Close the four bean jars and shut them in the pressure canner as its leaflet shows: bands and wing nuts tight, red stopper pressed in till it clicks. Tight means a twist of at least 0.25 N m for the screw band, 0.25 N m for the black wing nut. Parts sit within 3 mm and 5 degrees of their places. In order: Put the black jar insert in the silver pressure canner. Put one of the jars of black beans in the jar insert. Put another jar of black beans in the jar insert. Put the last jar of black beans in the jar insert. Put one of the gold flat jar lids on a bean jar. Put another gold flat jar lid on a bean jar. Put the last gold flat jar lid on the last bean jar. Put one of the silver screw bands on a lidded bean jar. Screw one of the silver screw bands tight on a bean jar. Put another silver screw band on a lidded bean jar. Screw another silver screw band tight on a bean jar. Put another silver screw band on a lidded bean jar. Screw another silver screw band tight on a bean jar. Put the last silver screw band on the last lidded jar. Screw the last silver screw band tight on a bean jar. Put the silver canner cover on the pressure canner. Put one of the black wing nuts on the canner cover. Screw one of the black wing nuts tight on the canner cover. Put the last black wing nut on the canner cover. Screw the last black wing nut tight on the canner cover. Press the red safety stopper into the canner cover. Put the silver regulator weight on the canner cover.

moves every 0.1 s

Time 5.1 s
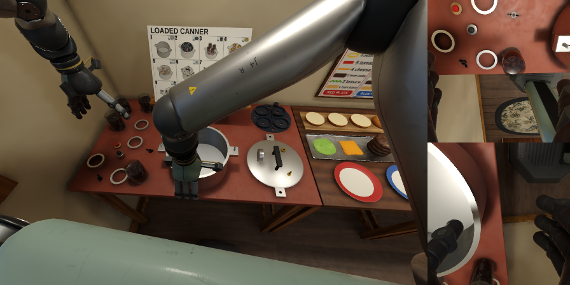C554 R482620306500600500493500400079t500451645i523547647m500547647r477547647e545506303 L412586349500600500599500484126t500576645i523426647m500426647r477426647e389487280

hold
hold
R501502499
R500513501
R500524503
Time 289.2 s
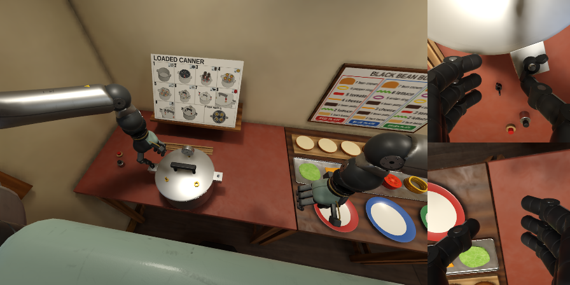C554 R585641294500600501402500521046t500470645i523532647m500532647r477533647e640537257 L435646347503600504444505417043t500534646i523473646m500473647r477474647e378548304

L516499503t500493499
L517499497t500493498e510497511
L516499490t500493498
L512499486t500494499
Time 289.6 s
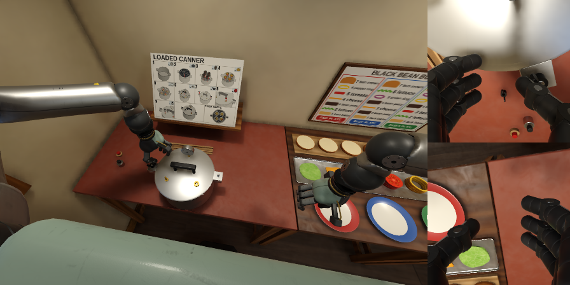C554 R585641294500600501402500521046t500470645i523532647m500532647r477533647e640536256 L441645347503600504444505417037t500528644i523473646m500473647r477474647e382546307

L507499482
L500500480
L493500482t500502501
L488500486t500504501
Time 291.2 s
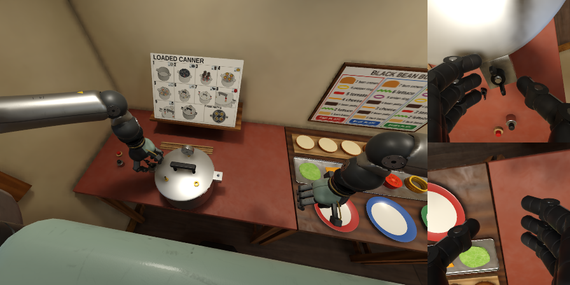C554 R585641294500600501402499521046t500470645i523532647m500532647r477533647e640536257 L434646337501600502444503417038t500529645i523473646m500473647r477474647e375547300

hold
L500500499500502500500t500499500m500501500r500502500
L500501499500504500500t500495500i500504500m500504500r500505500
L500501499500506500500t500492500i500507500m500508500r500508500
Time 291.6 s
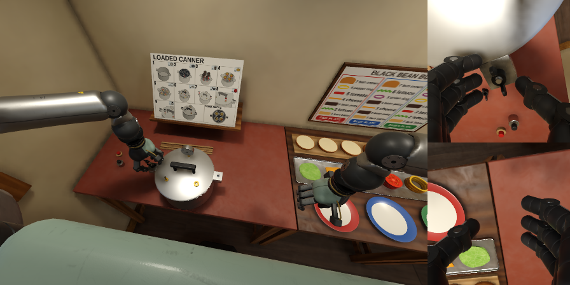C554 R585641294500600501402499521046t500470645i523532647m500532647r477533647e640536257 L434647337501600502441502419034t500527645i523475646m500475647r477476647e375547300

L500500499500507500500t500489500i500510500m500510500r500506500
L500499499500512500500t500494500i500504500m500505500r500506500e501497501
L500499499500517500500t500494500i500504500m500505500r500505500
L500500499500522500500t500497499i500501500m500501500r500502499
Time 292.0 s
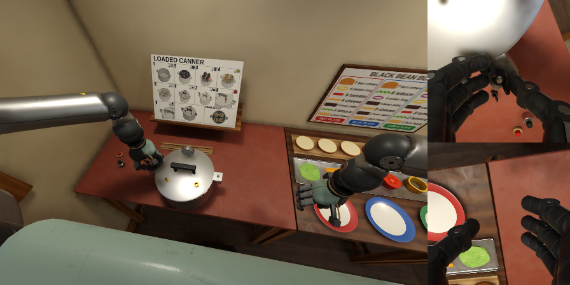C554 R585642294500600501402500521046t500470645i523532647m500532647r477533647e640537257 L434648337502600502428502430020t500519645i523481646m500482647r477482647e375548301

L499500498500526500500t500493497i500504499m500504499r500504498
L500499499500534499500t500499500i500502500m500502500r500502500e501497502
L500499499500542499500t500498500i500501500m500501500r500501500
L500498500500545500500t500495499i500501500m500502499r500502500
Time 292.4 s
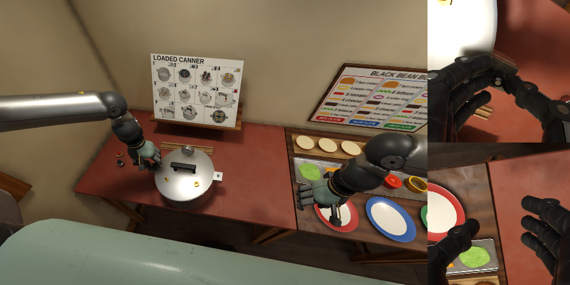C554 R585641294500600501402500521046t500470645i523532647m500532647r477533647e640537257 L434647337503600500401503483016t500517645i523484646m500483647r477485646e375546301

L500499500500546500500t500496499i500499500r500501500
L500499500500546500500i500501500e504495505
L500499499500545500500m500502500
L501499499500546500500
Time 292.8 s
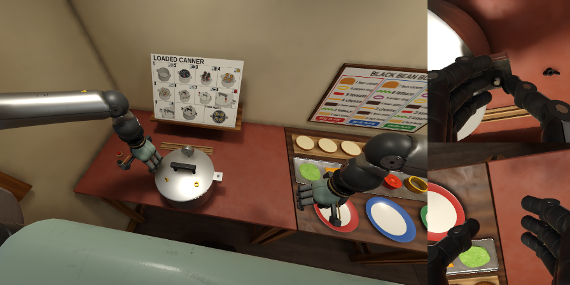C554 R585641294500600501402500521046t500470645i523532647m500532647r477533647e640537257 L434648337502600498414503550016t500516645i523484646m500483647r477486646e376545302

L501499499500546500500
L500499499500546499500e504495504
L500499498500546499500
L500499498500547500500
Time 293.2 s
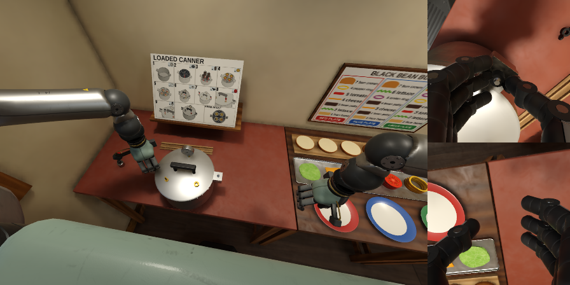C554 R585641294500600501402500521046t500470645i523532647m500532647r477533647e640537257 L434647337502600497457503590017t500517645i523485646m500482647r477486646e377543303

L500499498500545500500t500497499
L500499498500533500500t500497499i500499500
L500499499500491500500
hold
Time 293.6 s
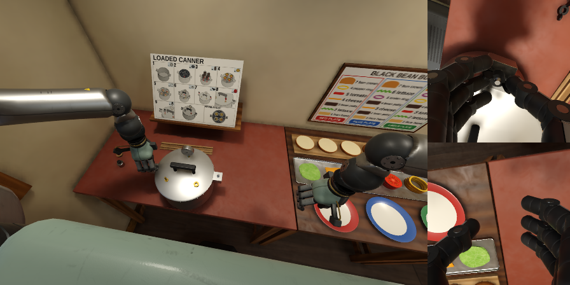C554 R585641294500600501402499521046t500470645i523532647m500532647r477533647e640537257 L434647337501600497481503598016t500517645i523484646m500483647r477486646e378544304

hold
hold
hold
L498484500500502500500m500502499
L494472504500505500500t500499500m500501500
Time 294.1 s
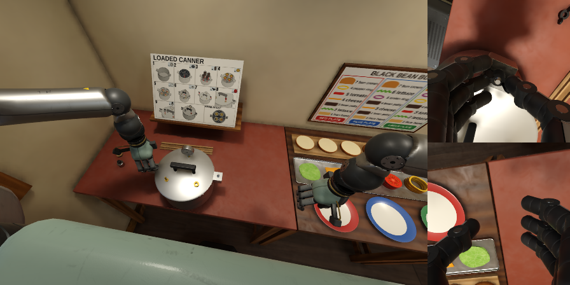C554 R585641294500600501402499521046t500470645i523532647m500532647r477533647e640537257 L434645337501600497482503598015t500516645i523484646m500483647r477486646e377543303

L482479518501514500500t500501500m500501500e499488497
L470496531500523500500t500505500i500497500m500497500r500496500
L465510537500527500500t500508500i500493500m500494500r500493500
L467522535500527500500t500509500i500492500m500493499r500492500
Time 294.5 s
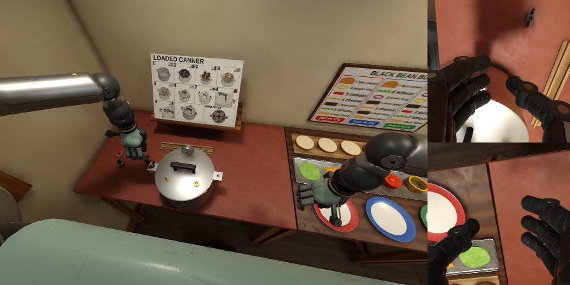C554 R585641294500600501402499521046t500470645i523532647m500532647r477533647e640537257 L423642350500600497512503599019t500518645i523481646m500482647r477483646e377540303

L472532530501523500500i500495500
L477540524501519500500t500504500i500498500
L483547516501514500500m500499500r500498500
L489548510501509500500
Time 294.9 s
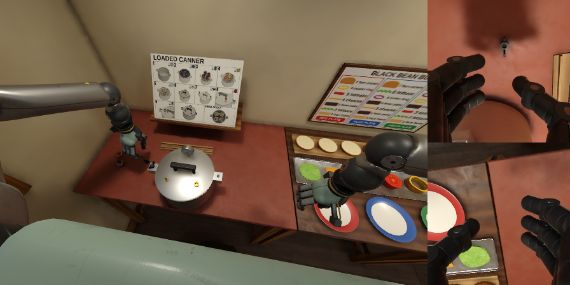C554 R585641294500600501402500521046t500470645i523532647m500532647r477533647e640537257 L412659361500600497540503591030t500525645i523477646m500477646r477478646e382547308

L494542504501505501500e515519512
L498531500e512514509
L500516499e507508505
L501505498
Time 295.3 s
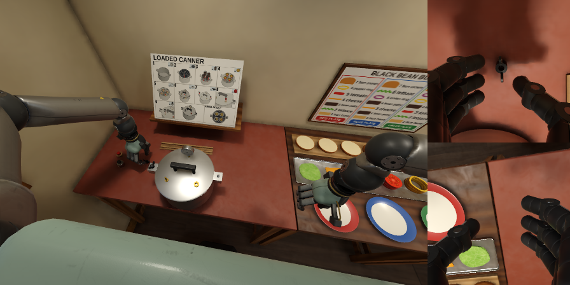C554 R585641294500600501402500521046t500470645i523532647m500532647r477533647e640537257 L410673362499600497544503590030t500525645i523477646m500477646r477477646e387553311

hold
hold
L501507500501490500500t500499500i500501500m500501500r500501500
L502516500501482500500i500499500m500499500r500500501
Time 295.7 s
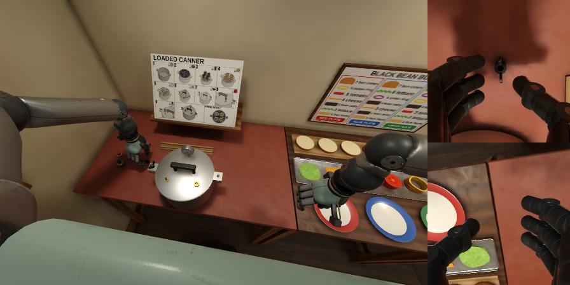C554 R585641294500600501402500521046t500470645i523532647m500532647r477533647e640537257 L411674363499600498539502592030t500525645i523477646m500477646r477477646e387554312

L502521499500487500500t500495499i500502500m500502500r500502500
L501519500500495499500t500499500i500501500m500501500r500501500
L501512499t500499500i500501500m500501500r500502499
Lt500494499i500503500m500503500r500505499
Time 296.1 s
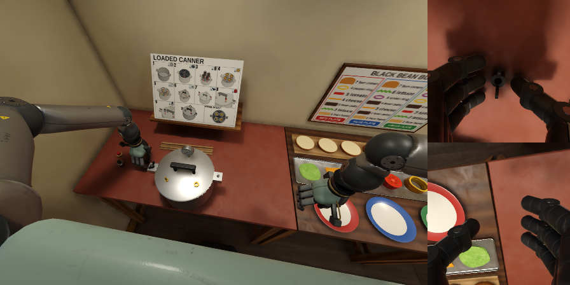C554 R585641294500600501402500521046t500470645i523532647m500532647r477533647e640537257 L411682362500600497527502596027t500522644i523478646m500478646r477478647e390560313

Lt500500501i500501500m500501500r500501500
Lt500499500
Li500501501m500501501r500500501
Lt500496500i500504500m500504500r500504500
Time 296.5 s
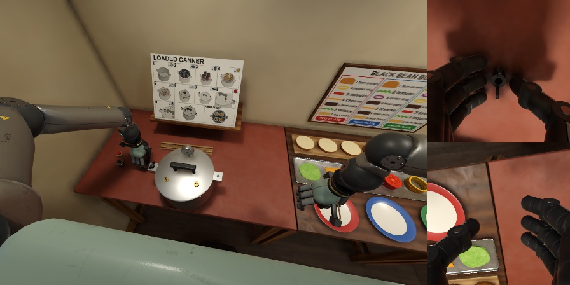C554 R585641294500600501402500521046t500470645i523532647m500532647r477533647e640537257 L411682362500600498527502596024t500521645i523479646m500479646r477480647e390560313

L499500499
Li500505500m500505500r500505500
Lt500496500i500505500m500505500r500505500
Lt500496500i500505500m500505500r500505500
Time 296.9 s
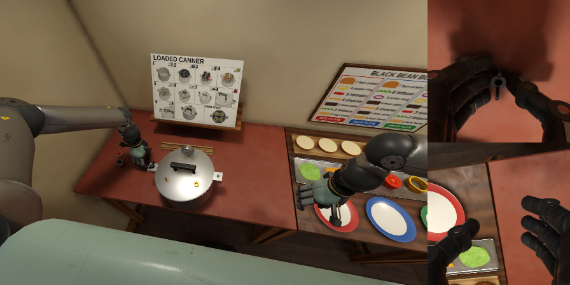C554 R585641294500600501402500521046t500470645i523532647m500532647r477533647e640537257 L411683362500600498527502596015t500517645i523485647m500484647r477486647e390560313

Lt500498500i500505500m500502500r500505500
Lt500501500i500505500m500500499r500505500
Li500505500r500505500
Li500505500r500505500
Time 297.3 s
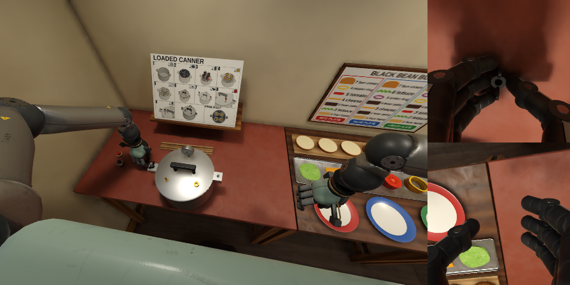C554 R585641294500600501402500521046t500470645i523532647m500532647r477533647e640537257 L411682362500600498527502596016t500517645i523490647m500484646r477491647e389560313

Li500505500r500505500
Li500505500r500504500
Lt500495499i500501499m500501500r500501499
Lt500491497i500502498m500504499r500502498
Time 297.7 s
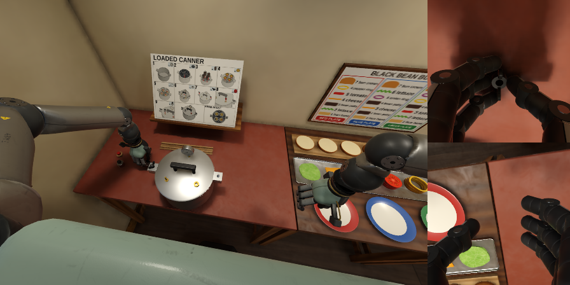C554 R585641294500600501402500521046t500470645i523532647m500532647r477533647e640537257 L411682362500600498527502596015t500517645i523494647m500484646r477494647e390560313

Lt500487495i500503497m500505498r500504497
L500496499t500489496i500504498
L501480499i500505498m500507498r500505498
L503461498500499500500
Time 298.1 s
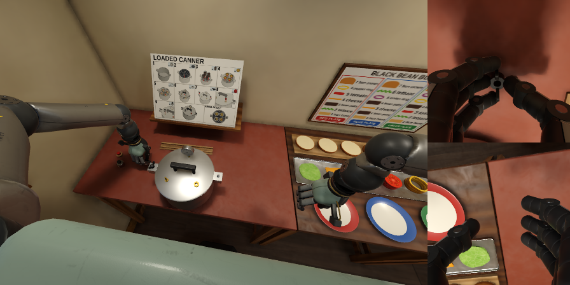C554 R585641294500600501402500521046t500470645i523532647m500532647r477533647e640537257 L412677362500600498527502596012t500514644i523493646m500484646r477494646e388558312

L507447496500498500500
L512441494500496500500e488471493
L520441492500494501500e492472496
L528444489499492501500e497478498
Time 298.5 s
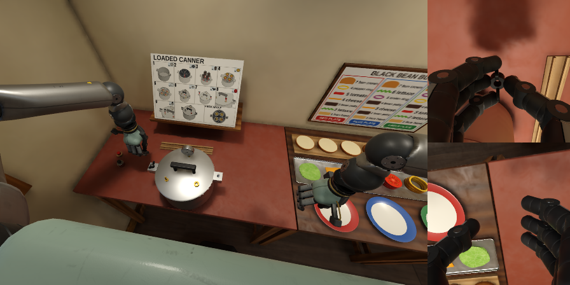C554 R585641294500600501402500521046t500470645i523532647m500532647r477533647e640537257 L417655361500600499522501598012t500514644i523494646m500484646r477495646e382545308

L537450486499489500500e503481502
L543457483499487500500
L549464481499486500500e515480512
L553471480499485500500e522479517
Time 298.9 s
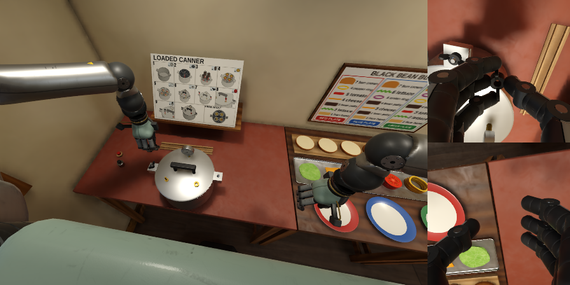C554 R585641294500600501402500521046t500470645i523532647m500532647r477533647e640537257 L435636354500600498503502600012t500514644i523494646m500484646r477495646e384537309

L556478479500484500500e529478520
L558484478500483500500e534484522
L558489477499482500500e535489522
L559492477499482500500e544487523
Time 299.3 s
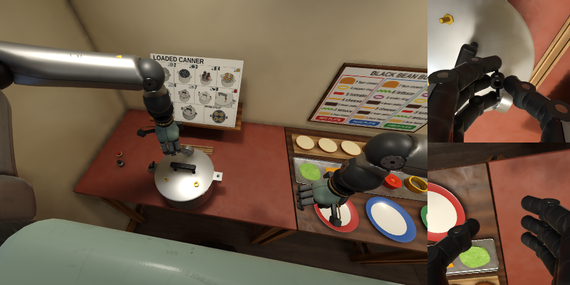C554 R585641294500600501402500521046t500470645i523532647m500532647r477533647e640537257 L463628343500600498475502597012t500514644i523494646m500484646r477495646e398530318

L558493478500482500500e546487521
L558493478500483499500e545493518
L558493477500483499500
L557494477500482499500m500508498e553495513
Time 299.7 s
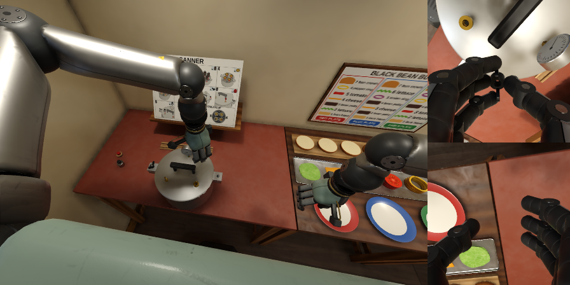C554 R585641294500600501402499521046t500470645i523532647m500532647r477533647e640537257 L490625334501600498450502587012t500514644i523494646m500484646r477495646e418526327

L556502478500483500500e557494510
L551512480500484500500e555505508
L534523486500489499500
L515528493500495499500
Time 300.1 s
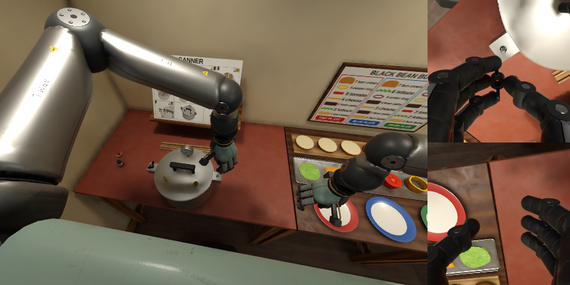C554 R585641294499600501402499521046t500470645i523532647m500532647r477533647e639537257 L508632327501600498434502575012t500514644i523494646m500485646r477495646e439527330

L502519498
hold
L498499499i500504499m500508497r500503499
hold
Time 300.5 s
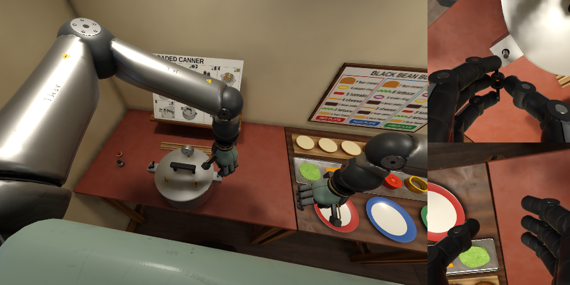C554 R585641294500600501402499521046t500470645i523532647m500532647r477533647e640537257 L509635327501600498434502575012t500514644i523493646m500485646r477495646e442531331

L499500499
L492506498
L485513498
L486517498
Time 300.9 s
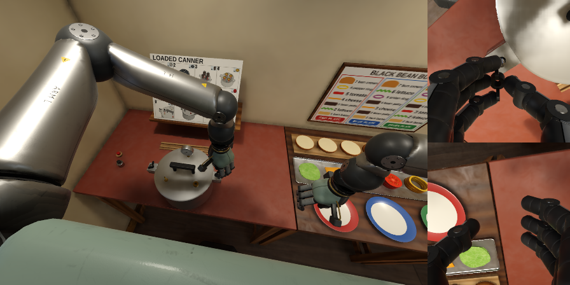C554 R585641294499600501402499521046t500470645i523532647m500532647r477533647e639537257 L505639326501600498434502575012t500514644i523494646m500485646r477495646e439533331

L491518498
L496511498
hold
L500499499
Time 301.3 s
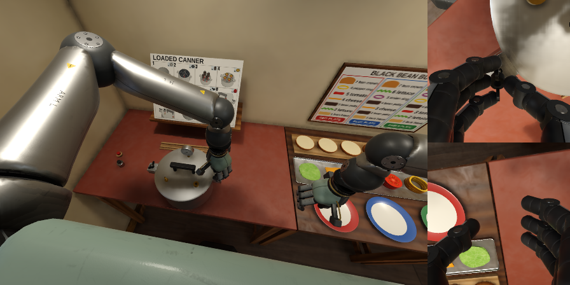C554 R585641294500600501402499521046t500470645i523532647m500532647r477533647e640537257 L504644326501600498434502575012t500514644i523494646m500485646r477495646e439536332

Lm500509496
hold
hold
L498499500
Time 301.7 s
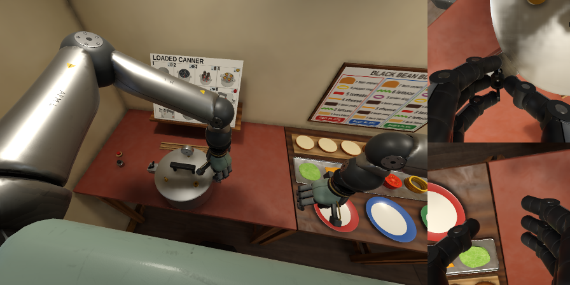C554 R585641294500600501402499521046t500470645i523532647m500532647r477533647e640537257 L504644326501600498434502575012t500514644i523494646m500485646r477495646e439536332

L498499500
hold
hold
L498501499
L498503499
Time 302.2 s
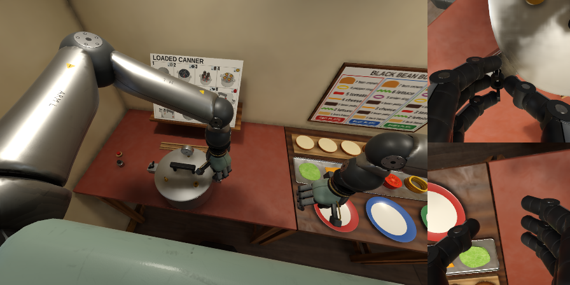C554 R585641294499600501402499521046t500470645i523532647m500532647r477533647e640537257 L504644326501600498434502575012t500514644i523494646m500485646r477495646e438536332

L499504499
L499504499
L499499499
hold
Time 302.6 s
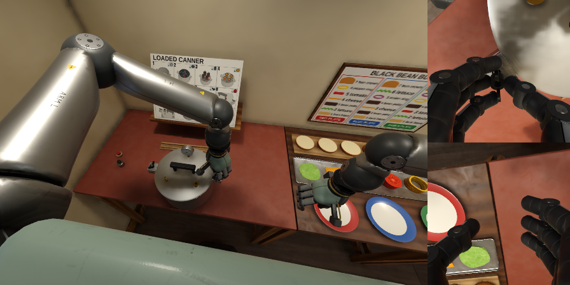C554 R585641294500600501402499521046t500470645i523532647m500532647r477533647e640537257 L504645326501600499434502575012t500514644i523494646m500485645r477496646e439537332

hold
hold
hold
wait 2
L498500499
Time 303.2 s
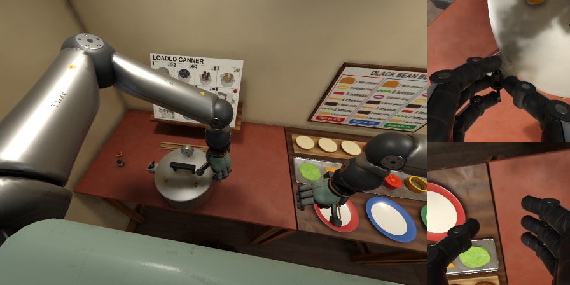C554 R585641294500600501402499521046t500470645i523532647m500532647r477533647e640537257 L504645326501600498434502575012t500514644i523494646m500485645r477496646e439537332

L498501500
L497501500
L497500499
L497500497
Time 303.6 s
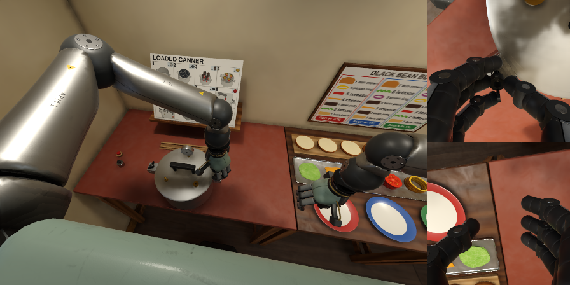C554 R585641294499600501402499521046t500470645i523532647m500532647r477533647e639537257 L503645326501600498434502575012t500514644i523494646m500485646r477496646e438537332

L497500496
L499501496
L501501497
L502500498r500501500
